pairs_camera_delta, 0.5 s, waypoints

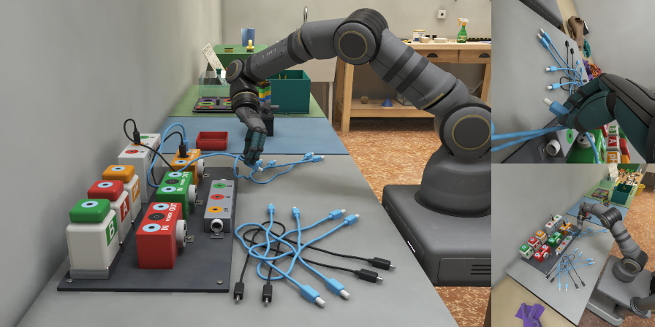R 9 -10 1024, -20 98 6, 41 14 -90, 7, tips 13 26 105, 18 48 106, 3 44 106. Base. Camera 415, 0 -94 -33

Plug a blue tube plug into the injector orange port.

position x=-35 y=-1 z=-105 rotation rx=-15.0 ry=+0.1 rz=+39.3 grip=-7 thumb thumb_x=+1 thumb_y=+16 thumb_z=-5 index index_x=-1 index_y=-11 index_z=-4 middle middle_x=+1 middle_y=-5 middle_z=-3
